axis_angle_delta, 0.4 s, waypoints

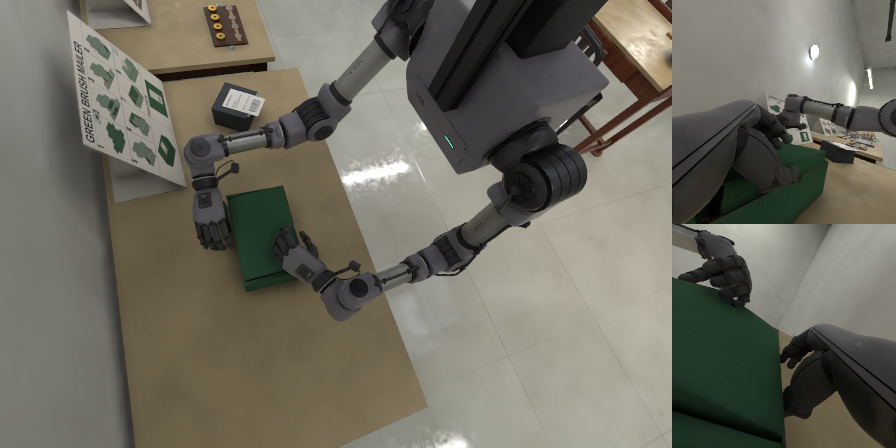R 564 -53 830, -4 51 -86, 26 83 49, 53, tips 16 13 125, 24 81 126, 5 81 125, -14 81 122, -35 81 109. L 404 27 898, -17 -89 -42, -75 40 -54, 34, tips 15 -23 124, 23 -71 125, 5 -72 125, -13 -73 121, -34 -76 110. Base. Camera 571 309 1718, -31 -29 -91, -89 43 17

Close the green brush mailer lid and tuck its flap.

right position: 0.0 0.0 0.0; gripper: 5.3; thumb: 0.0 0.0 0.0; index: 0.0 0.0 0.0; middle: 0.0 0.0 0.0; ring: 0.0 0.0 0.0; little: 0.0 0.0 0.0
left position: -0.3 0.0 -0.9; rotation: -0.30 0.95 0.09 0.7; gripper: 3.8; thumb: 0.0 0.2 0.0; index: 0.0 -0.1 0.0; middle: 0.0 -0.2 0.0; ring: 0.0 0.0 0.0; little: 0.1 0.4 -0.1
base: 0.0 0.0 0.0
